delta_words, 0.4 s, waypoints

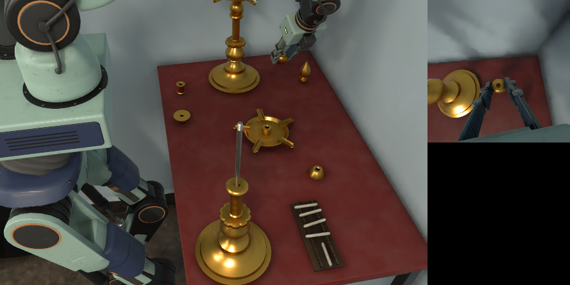R 196 681 1026, -18 87 46, 93 0 37, 34. Base. Camera 1466, 0 71 70, 100 0 0

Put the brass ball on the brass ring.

R left 31 up 94 near 109 cw 12 close 12 B500500500
